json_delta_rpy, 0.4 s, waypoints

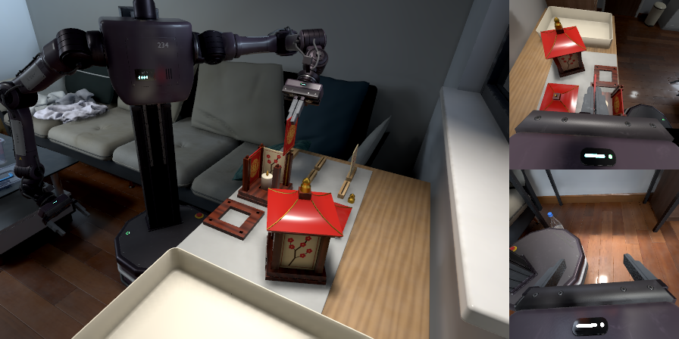R 102 -364 523, 58 58 -57, 71 -71 0, 110. L 535 308 1034, 44 -60 -67, -80 -60 0, 2. Base. Camera 1232 -169 1338, -77 40 -50, 44 90 5

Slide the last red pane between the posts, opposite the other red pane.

{"right": {"position": {"x": 0.3, "y": 0.4, "z": 0.2}, "rotation": {"roll": 0.2, "pitch": -0.3, "yaw": 0.0}}, "left": {"position": {"x": 18.2, "y": -25.0, "z": -6.1}, "rotation": {"roll": 0.0, "pitch": 0.2, "yaw": -0.1}, "grip": 0.00}, "base": {"forward": -0.4, "left": 0.4, "turn_left": 0.0}}
